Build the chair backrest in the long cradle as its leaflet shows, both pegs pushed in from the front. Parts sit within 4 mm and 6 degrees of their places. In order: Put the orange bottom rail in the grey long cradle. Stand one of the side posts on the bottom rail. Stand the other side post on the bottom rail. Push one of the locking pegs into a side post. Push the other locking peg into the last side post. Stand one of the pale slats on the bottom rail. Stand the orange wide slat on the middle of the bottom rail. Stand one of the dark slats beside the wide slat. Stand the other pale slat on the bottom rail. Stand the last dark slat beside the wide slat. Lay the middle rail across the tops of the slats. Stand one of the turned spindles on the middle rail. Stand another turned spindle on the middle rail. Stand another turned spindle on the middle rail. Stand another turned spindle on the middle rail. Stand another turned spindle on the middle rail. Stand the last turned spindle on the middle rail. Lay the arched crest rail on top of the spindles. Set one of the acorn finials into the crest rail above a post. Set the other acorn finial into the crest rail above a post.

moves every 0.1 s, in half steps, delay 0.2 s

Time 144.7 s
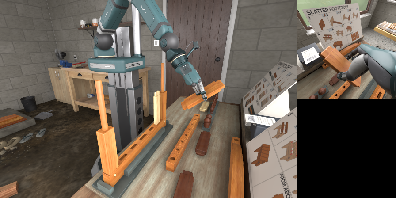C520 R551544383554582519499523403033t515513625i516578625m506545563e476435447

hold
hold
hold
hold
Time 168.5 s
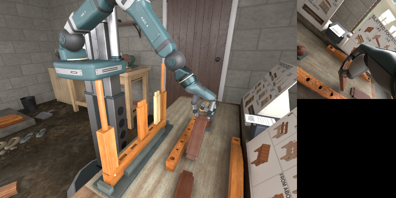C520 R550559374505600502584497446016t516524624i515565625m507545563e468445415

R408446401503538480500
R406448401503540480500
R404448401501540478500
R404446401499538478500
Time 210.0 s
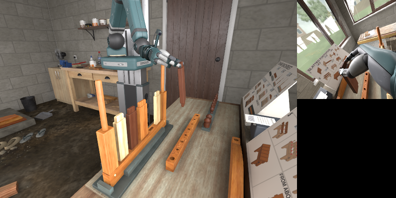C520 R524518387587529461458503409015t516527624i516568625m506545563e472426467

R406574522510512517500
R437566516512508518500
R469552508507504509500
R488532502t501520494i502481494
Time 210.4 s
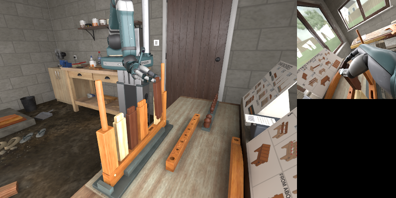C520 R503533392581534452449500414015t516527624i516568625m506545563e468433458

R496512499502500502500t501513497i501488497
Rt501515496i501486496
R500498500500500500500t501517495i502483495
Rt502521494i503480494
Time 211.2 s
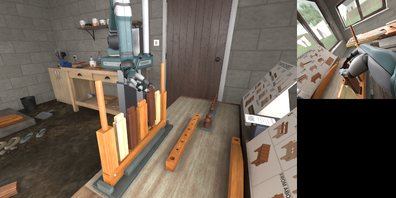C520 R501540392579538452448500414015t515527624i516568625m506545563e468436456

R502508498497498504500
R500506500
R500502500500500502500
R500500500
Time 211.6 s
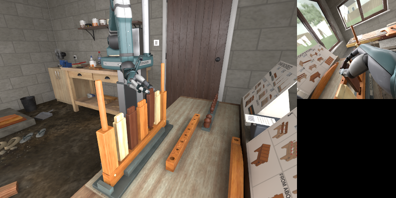C520 R501541392579539452449497414015t515527624i516568625m506545563e469438455

hold
hold
hold
R500500500502500498500
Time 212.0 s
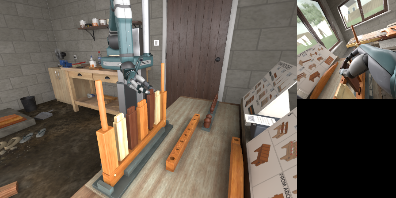C520 R501542392579540452449497414015t515527624i516568625m506545563e469438455

R500500500504500499500
R498500502504500499500
R498502502
R498502500502500498500
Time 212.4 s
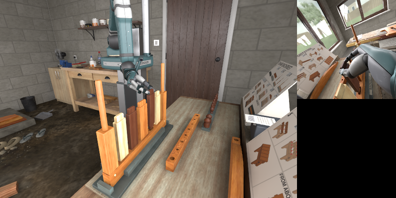C520 R501542392579540453449498414015t515527624i516568625m506545563e469437455

hold
hold
R500498502500500500500
Rt504523492
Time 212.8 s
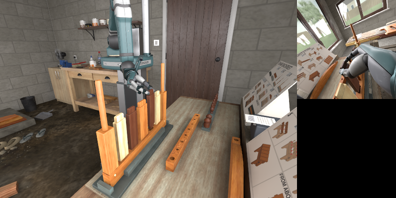C520 R501542392579540453449500414015t515527624i516568625m506545563e469437455

hold
hold
R500504500
R500508500
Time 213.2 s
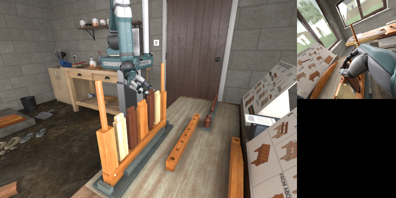C520 R501542392579540453449500414014t516527624i516568625m506545563e469437455

R500512500
R500516500
hold
R498508502502500502500
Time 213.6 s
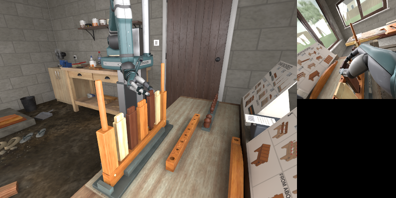C520 R501544392579540453449500414014t516527624i516568625m506545563e469439454

Rt500522493i502477492
R500506500
R500504500
R500496500
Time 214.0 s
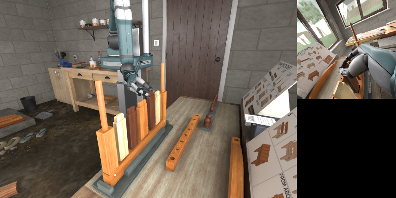C520 R501544392579540453449499414014t518527624i517568625m506545563e469439454

R500488500
R500488500
R500492502
hold
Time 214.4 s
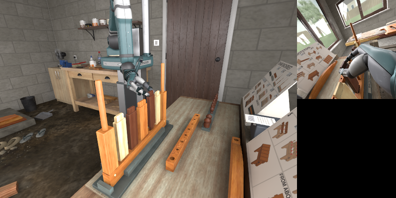C520 R501543392578541453449500414014t516527624i516568625m506545563e469437455

hold
hold
R502498500498500502500
R502498500498498502500
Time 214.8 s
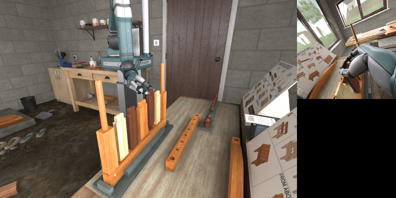C520 R501542392578541453449500414014t516527624i516568625m506545563e468437455

R500498500497498504500
R500498500
hold
hold
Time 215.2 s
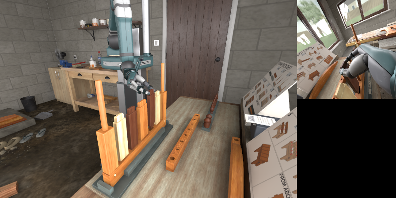C520 R501542392578542453450498414014t516527624i516568625m506545563e469437455

R498502500500500498500
hold
R498504500498500498500
R498504502498500498500
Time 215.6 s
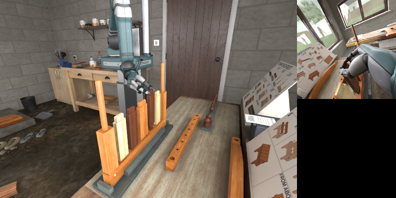C520 R501542392578541453449498414014t516527624i516568625m506545563e469437455

R498512502
R500516500
R500512500
hold
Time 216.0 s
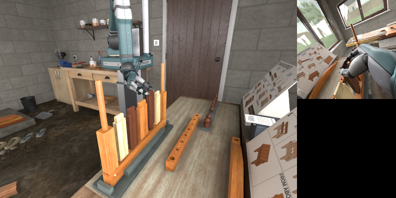C520 R501544392578540453449498414014t516527624i516568625m506545563e469440453

hold
R498512500
R498522500t500517496i502482495
R500518500t500506499i501494499
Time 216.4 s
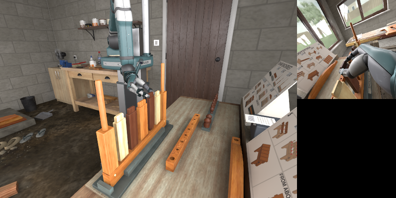C520 R501545392578540453449498414014t516527624i516568625m506545563e469441452

R500506500t500499500i500501500
Rt500497500i500503500
Rt500495500i500505500
R500500500500500500500t500492500i500507500m500499505
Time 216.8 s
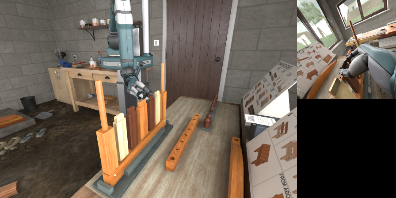C520 R501548392578540453449498414017t516525624i516569626m506545563e470443451

Rm500499506
Rt500496500i500503500m500500507
Rm500500506
Ri500499500m500500505
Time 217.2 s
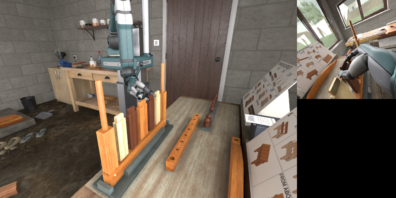C520 R501548392578540453449498414027t516518624i515576626m506544567e470443451

Rm500499504
Rm500500502
hold
hold
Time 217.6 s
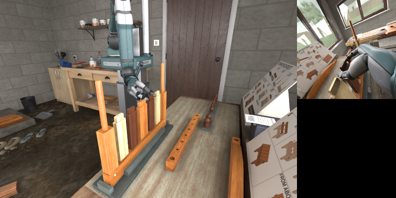C520 R501548392578540453449498414027t516517624i516576626m506544574e470443451

R482484512500502500500
R471466520500504502500
R496450516508496515500
R536444503518484529500t500504500i500496500
R582452487527472540500t500506499i500494499
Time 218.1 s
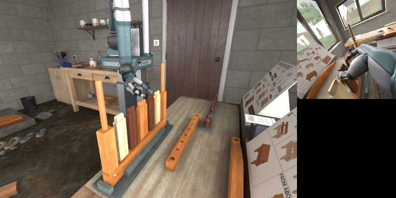C520 R498542395577544453449497414027t516517624i516576626m506544574e467435456

R612464474530464546500t500504500i500497500
R627472468532458551500t500507499i500493499m500500499
R629474468532456551500t500499500i500501500m500500501
R618476473529458544500t500499500m500500501
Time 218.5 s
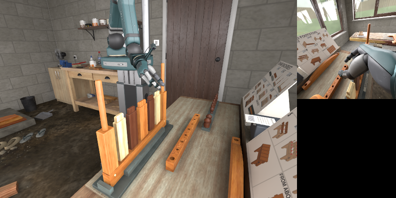C520 R519535391565574483472503404020t516523624i516571625m506544574e470423470

R604480477525464538500
R579486482520472529500
R554492489514480520500
R529496496507490509500
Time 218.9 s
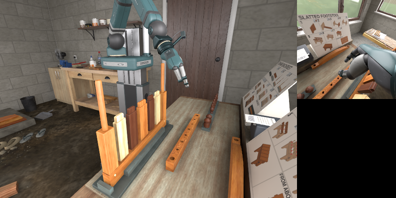C520 R540532387542590513495516401021t516522624i516572625m506544575e478428468

R510500501502496502500
R500500502
hold
B501500500
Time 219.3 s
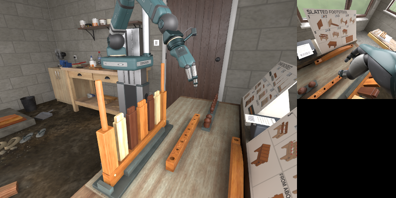C520 R543531387537591518500519402021t516522624i516572625m506544575e480430467

B507500499
B517500496
B530500493
B542500491
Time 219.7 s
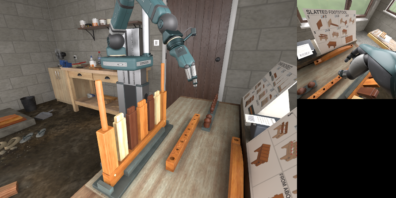C520 R541531384538591517499519402021t516522624i516572625m506544575e478430465

B552499489
B559499487
B564499487
B565499487
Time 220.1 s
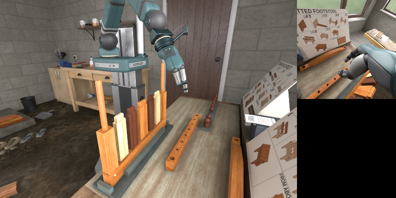C520 R525531363538591516496519402021t516522624i516572625m506544575e465430446

B564499486
B561499487
B555499489
B546500491
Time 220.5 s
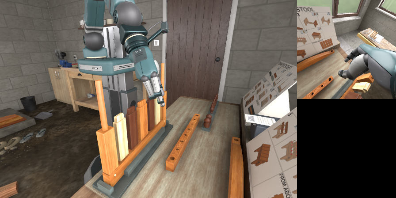C520 R504531337539591514492519402021t516522624i516572625m506544575e447430422

B536500493
B524500494
B511500497
B509500506
